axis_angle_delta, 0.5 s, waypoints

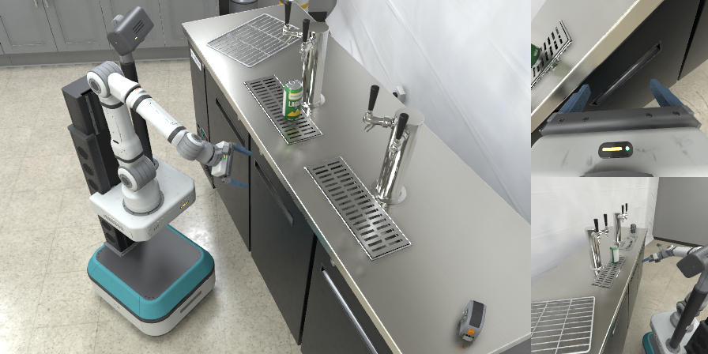R 473 152 1010, 48 62 -61, 49 -77 -40, 110. Camera 1256 -775 2192, -42 56 -71, 79 62 2

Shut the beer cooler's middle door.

done
